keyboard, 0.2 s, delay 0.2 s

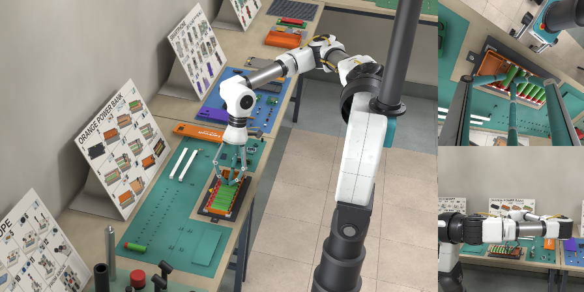R 103 1194 1613, -6 98 -18, -25 -19 -95, 16, tips 0 -19 197, 6 10 196, -7 10 196. Base. Camera 1227, 3 55 84, 100 -6 0

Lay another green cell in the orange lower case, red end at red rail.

> d1 r7 w2 i6 l2 z3 thumb 0 1 0 index 1 1 0
